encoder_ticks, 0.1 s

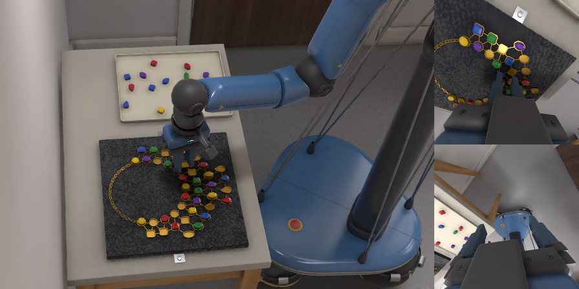R joints -27 28 86 0 -114 27, 532 11 141, 0 0 -100, 0 -100 0, 94. L joints 51 7 100 0 -107 -91, 327 527 52, 0 0 -100, -63 -78 0, 20. Torso joints 760. Base. Camera -69 1438 1387, 21 -58 -79, -90 -44 9
1745,2361,3032,2048,751,2351,94,2633,2129,3182,2048,835,1017,20,760,0,0,2048

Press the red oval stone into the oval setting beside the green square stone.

1745,2361,3031,2048,751,2351,94,2564,2101,3227,2048,818,1112,20,760,0,0,2048
